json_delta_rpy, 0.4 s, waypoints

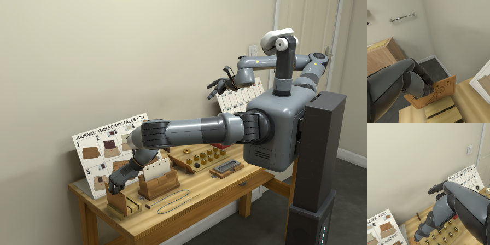R 501 -266 402, 67 35 -65, 48 -88 3, 71, tips 17 -13 122, 29 105 124, 6 43 75, -13 40 67. L 598 314 129, 36 -7 -93, -22 -97 -1, 0, tips 16 -39 123, 24 -54 125, 6 -54 124, -13 -40 63. Base. Camera -459 1385 1058, 51 -76 -39, -83 -56 1

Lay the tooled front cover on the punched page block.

{"right": {"position": {"x": -0.6, "y": -0.1, "z": 0.2}, "thumb": {"thumb_x": 0.0, "thumb_y": 0.3, "thumb_z": 0.1}, "index": {"index_x": 0.1, "index_y": 0.1, "index_z": 0.0}, "middle": {"middle_x": 0.0, "middle_y": 0.2, "middle_z": 0.7}, "ring": {"ring_x": 0.1, "ring_y": 0.0, "ring_z": -0.1}}, "left": {"position": {"x": -4.3, "y": -10.2, "z": 72.4}, "rotation": {"roll": -0.7, "pitch": 0.2, "yaw": -5.0}, "thumb": {"thumb_x": 2.5, "thumb_y": -19.7, "thumb_z": -7.6}, "index": {"index_x": -1.0, "index_y": 11.0, "index_z": -5.1}, "middle": {"middle_x": 0.0, "middle_y": 7.7, "middle_z": -3.6}, "ring": {"ring_x": 0.0, "ring_y": 0.0, "ring_z": -4.2}}, "base": {"forward": 0.1, "left": 0.0, "turn_left": 0.0}}
